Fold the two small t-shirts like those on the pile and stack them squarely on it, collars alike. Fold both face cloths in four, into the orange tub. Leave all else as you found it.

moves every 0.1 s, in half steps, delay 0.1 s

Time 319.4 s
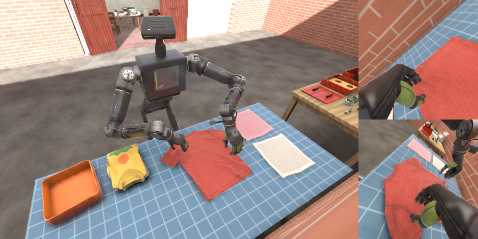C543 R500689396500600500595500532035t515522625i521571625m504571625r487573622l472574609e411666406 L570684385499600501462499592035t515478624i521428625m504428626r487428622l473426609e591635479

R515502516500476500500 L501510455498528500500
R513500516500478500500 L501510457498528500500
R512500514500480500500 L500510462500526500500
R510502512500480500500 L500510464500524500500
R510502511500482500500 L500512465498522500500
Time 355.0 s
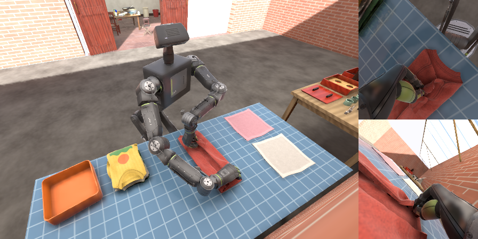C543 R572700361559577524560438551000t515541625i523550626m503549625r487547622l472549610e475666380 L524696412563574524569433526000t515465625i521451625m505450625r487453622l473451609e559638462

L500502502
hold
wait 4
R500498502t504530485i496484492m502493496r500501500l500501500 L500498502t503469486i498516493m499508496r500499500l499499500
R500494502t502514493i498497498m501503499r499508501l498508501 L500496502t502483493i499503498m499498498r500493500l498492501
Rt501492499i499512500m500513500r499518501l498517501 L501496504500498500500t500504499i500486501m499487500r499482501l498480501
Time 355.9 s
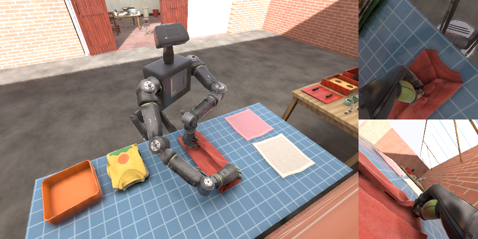C543 R572700361559577524560439552000t515541624i524551626m504550625r487548622l472550610e475666380 L525696412563574524569433526000t515465625i521451625m504450625r487452622l472450609e559638462

R498494502t500481500i498518500m500517500r500521501l501522500 L501496504t500514500i500483500m500481501r500479501l500479500
R498494502500498500500t501477501i499517500m500515500r501513499 L500494502t500517501i500479499m500485500r501487500
R500494502t500485501i499512500m500512501r501508499l502508499 L500494502t500512501m500489500r501492499l501493499
R501494504t500495500m500506500r500505499l501503499 L501496504t500504500i500493500m500495500r500495499l501496500
R501494504m500503500 L501496504
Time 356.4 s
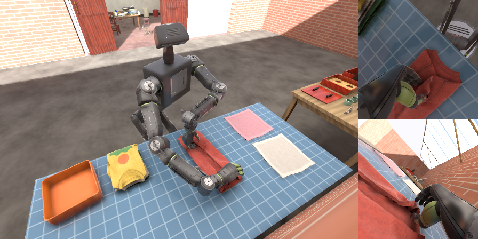C543 R572699361558577525559439552035t515521624i521571626m504570625r488570622l472573610e475665379 L525694412562574525569433527035t515479625i521428625m504429625r488430622l472427609e559638462

R500494502498498498500t500501500 L501494504
R500494502 L500494502498500500500
hold
hold
R498500502
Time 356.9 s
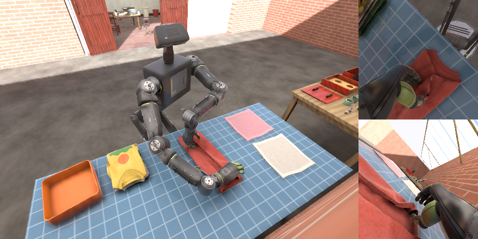C543 R572697361559577525558439553035t515522624i521572626m504572625r487573622l473574609e475665379 L525693412562574524569433527036t515479624i521428625m504428625r487427622l473425610e560637462

hold
hold
hold
L501500504
R501498504
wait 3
R499492504495500507500 L503490504497498509500
R499484504488498512500 L505480505495496517500
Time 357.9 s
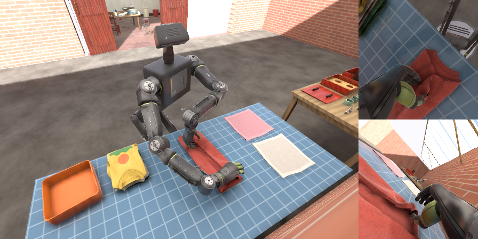C543 R572697361558578525559439553035t515522624i521572626m504572625r487573622l473574609e475665379 L525693412562575524570434527036t515479624i521428625m504428625r487427622l473425610e561637463

R499478506482496515500e487472482 L507476507491494522500
R499480508483496517500 L509478505489494522500
R499484506481496519500 L511484506490494524500e544498531
R500488510479496520500 L513490508488494526500e549494537
R502492512477496520500 L515496508487494529500e547506541
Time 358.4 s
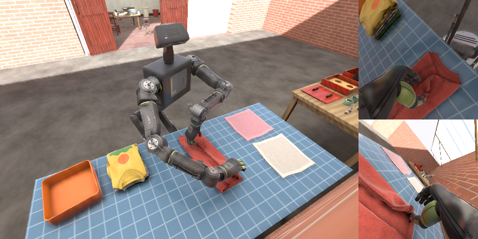C543 R572693362544589513565459564035t515522624i521572626m504572625r487573622l473574609e473657374 L527688413543588520580452536036t515479624i521428625m504428625r487427622l473425610e572637471

R504496513477494520500 L518500509487496529500
R507500517475494520500 L520504511487496531500
R510498521475494520500 L522504512485496531500
R512500522475492520500 L522504512485494531500
R514500522475492520500 L522506512485496531500
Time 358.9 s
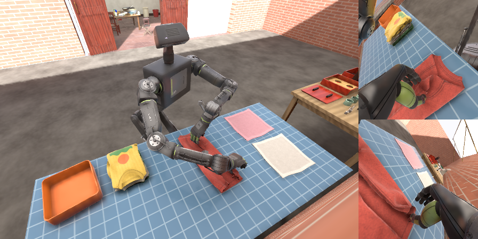C543 R573692365526596493566487574035t515522624i521572626m504572625r487573622l473574609e478651373 L531688415516598508588482544036t515479624i521428625m504428625r487427622l473425610e583646485

R512502520473492521500 L520508513485496529500
R511502518475492518500 L518510511487496529500
R509502517477492518500 L516510510486496527500
R506504513477492518500 L513510508486494527500e500550547
R504508512478492516500 L512514508486496525500
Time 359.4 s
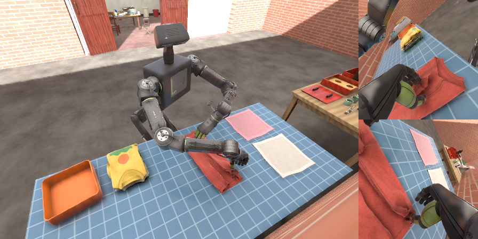C543 R575693369510595472560517578035t515522624i521572626m504572625r487573622l473574609e486645375 L536690417489599494587512548036t515479624i521428625m504428625r487427622l473425610e587659500

R504514510480494513500 L509518507488496522500
R504518510482494513500 L507518505489496520500
R501516506484494511500 L505516505491496518500
R499510504491496506500e511490502 L503512504493498509500
R498504502
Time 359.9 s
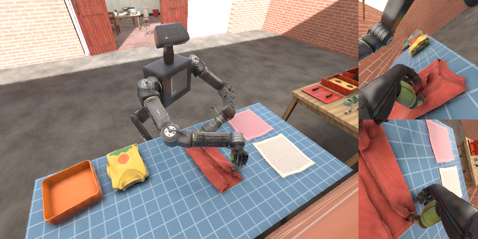C543 R576697370501590456552537577035t515522624i521572626m504572625r487573622l473574609e492643377 L537694418471594483580534549036t515479624i521428625m504428625r487427622l473425610e585668508

R498500500500500500500 L498500500500500500500
hold
R500500502 L498500502
hold
R495500497 L492502499
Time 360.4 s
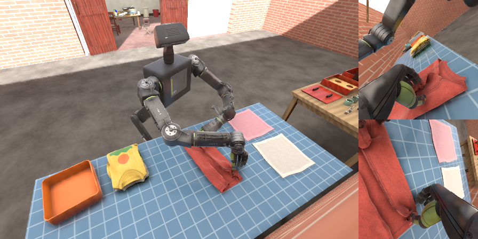C543 R576697370501590456552537577035t515522624i521572626m504572625r487573622l473574609e492642377 L537694417471594482580534549036t515479624i521428625m504428625r487427622l473425610e584668508

R488502486 L479506495
R482504479 L468506491
R482502475 L467504487
R482502477 L470502489
R482502477 L472502488
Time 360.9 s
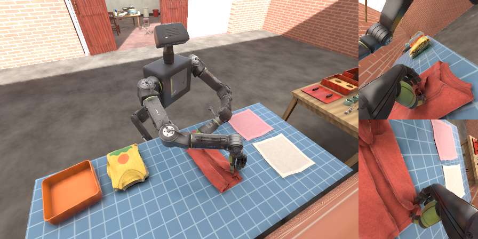C543 R572697364501590456552537577035t515522624i521572626m504572625r487573622l473574609e488643375 L530695415471594483580534549036t515479624i521428625m504428625r487427622l473425610e582669504

R482500475 L472500488
R484498474 L471500487
R486500474 L469500485
R485500472 L469500485
R483500472 L471500485
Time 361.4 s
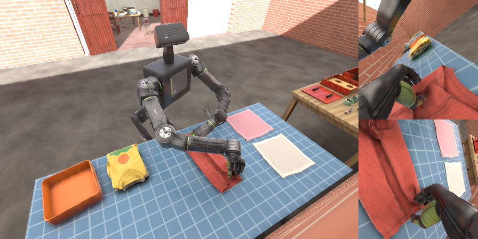C543 R568697357501590456552537577035t515522624i521572626m504572625r487573622l473574609e486642374 L523695410471594483580534549036t515479624i521428625m504428625r487427622l473425610e579669499

R484498474 L471500485
R484498474 L469500485
R484496474498502500500 L467500483
R484494474498504500500 L467498483
R484492476500504500500 L467498483
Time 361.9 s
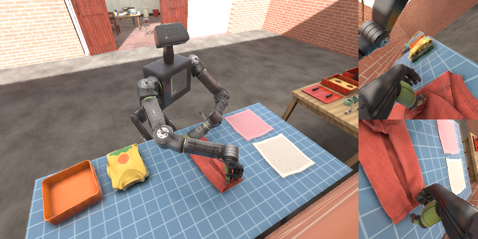C543 R564696349500589455553538576035t515522624i521572626m504572625r487573622l473574609e483642373 L514694405471594483580534549036t515479624i521428625m504428625r487427622l473425610e575669492

R483486483504508499500 L475492484500496498500e494488477
R481476493508516501500 L488478486503490493500
R478468500512522500500 L498466488504486489500
R478464504514524500500 L500464490506486489500
R478466504516524501500 L502464489507484491500
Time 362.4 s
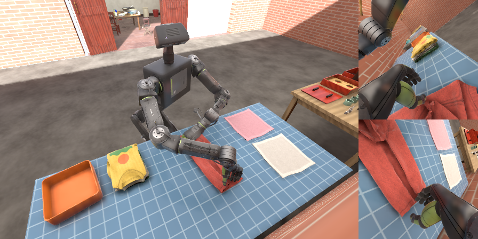C543 R558689347494593464564531570035t515522624i521572626m504572625r487573622l473574609e479640370 L511688401478596484578527557036t515479624i521428625m504428625r487427622l473425610e576663486

R480468503516524499500e482484491 L502464488507484491500
R484476503512518500500 L501474492505488493500
R490488502 L500488498
R498498502500502500500 L500498502
R500500502 L500500502500500500500
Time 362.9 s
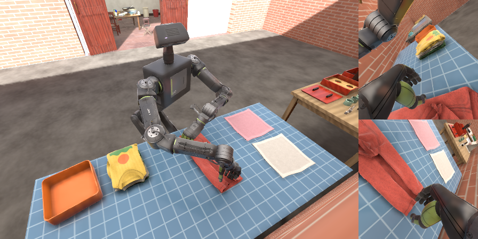C543 R555685347490596473573526564035t515522624i521572626m504572625r487573622l473574609e476637369 L512683399484598486573521564036t515479624i521428625m504428625r487427622l473425610e576657483

hold
R498496502 L498496502
R500482502e502482500 L498484502e502480500
R500464502e502464500 L500466502e502462500
R501452504e502454500 L500454502e500454500
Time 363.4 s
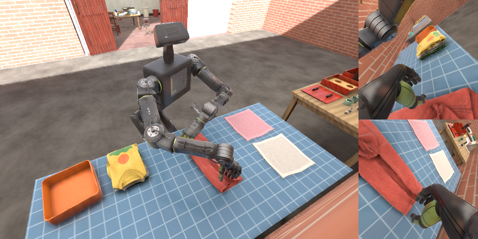C543 R555680347490596472573526564035t515522624i521572626m504572625r487573622l473574609e475633369 L512679399484598486573521565036t515479624i521428625m504428625r487427622l473425610e576653482

R499452504e500454500 L501454504e500454500
R498458502e500456500 L499458504e500456500
R498470502e500462500 L498468502e498464500
R500486502 L500486502
L500498502
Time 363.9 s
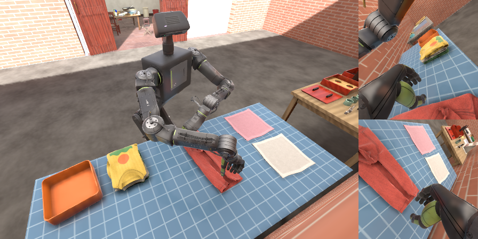C543 R555670347490596472573526564035t515522624i521572626m504572625r487573622l473574609e475623369 L512669399484598486574521564036t515479624i521428625m504428625r487427622l473425610e576643483

hold
hold
hold
R503498504504506499500t500499500m500501500r500501500l500501500 L523500516500494498500i500499500m500499500r500499500l500499500
R505500503508510497500 L547500529502488498500
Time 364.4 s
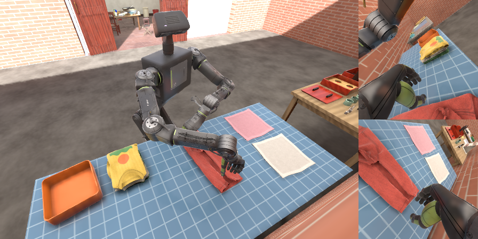C543 R555671347490596474574525563036t515522624i521572626m504572625r487573622l473574609e476624369 L513669400485598486573521566036t515479624i521428625m504428625r487427622l473425610e577643484

R509500507508512497500 L562500532502486498500
R509500507508514497500l500501500 L564500532502484498500
R512500508510516496500 L568500531502482498500
R514502510509518494500 L572500531502482498500
R518502511507518495500 L578502530502480500500
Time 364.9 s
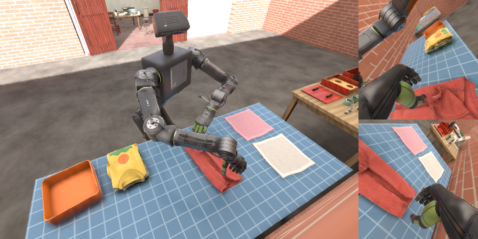C543 R558671349490598483583517554037t515521624i521572626m504573625r487574622l473575609e476625369 L532669408489598485562518576037t515479624i521427625m504427625r487427622l473425610e587643498

R520504513508518497500 L582502529504478499500
R525506516507520495500 L584500527504476497500
R527508518507522495500 L587500522502474498500
R532508521508522497500 L588500520504474497500
R539508526508522497500 L588502520504472497500e517482542
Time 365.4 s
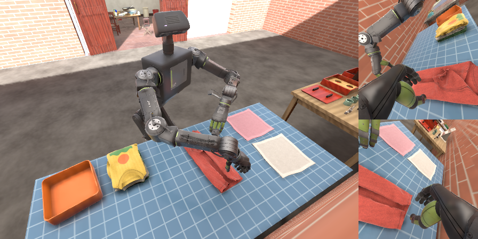C543 R565673353492599492592511538037t515521624i521572626m504573625r487574622l473575609e479627371 L555669415493599486543515589037t515479624i521427625m504427625r487427622l473425610e593642512

R543512529505522495500 L590502515504472497500
R546514531505524495500 L591504513504470497500
R546516531503524495500 L592508505504470499500
R544516531503522495500 L595514498502468500500
R544516533503520493500 L594518492502468498500
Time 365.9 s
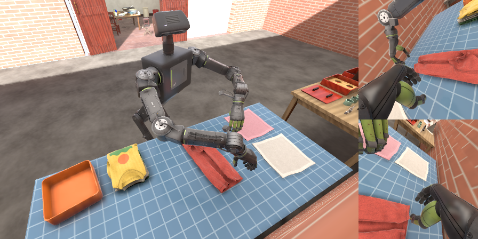C543 R578676362494600499598506517037t515521624i521572626m504573625r487574622l473575609e485630374 L581670417498599488516512598037t515479624i521427625m504427625r487427622l473425610e595639520

R544516531501520494500 L593520488504468497500
R542518532499520494500 L588520481504468499500
R539520530499518494500e520506513 L582520478502470500500
R536520531499516494500e520504511 L573522476502472498500
R536518531499516492500 L564524473504472497500
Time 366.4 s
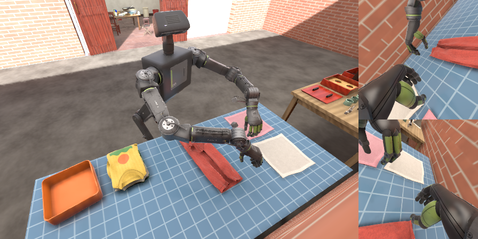C543 R589681370500600500600500500037t515521624i521572626m504573625r487574622l473575609e491632377 L605676412501600491487509599037t515479624i521427625m504427625r487427622l473425610e594639515

R534518531499516494500 L556526468504472499500
R533518529501514496500 L551528467502474500500
R531518525499512494500 L547530468502478500500e486494450
R526516524499510494500 L539526469504480497500
R515510516499506496500 L521514480502488498500
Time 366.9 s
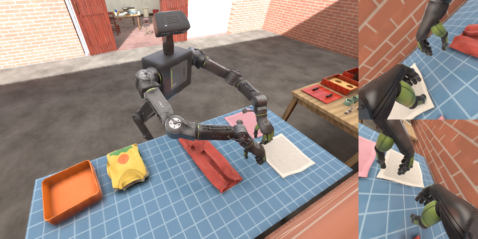C543 R599686377505600500599495487037t515521624i521572626m504573625r487574622l473575609e496635382 L619683404502600495465505593037t515479624i521427625m504427625r487427622l473425610e591638502

hold
hold
L498502502
hold
hold
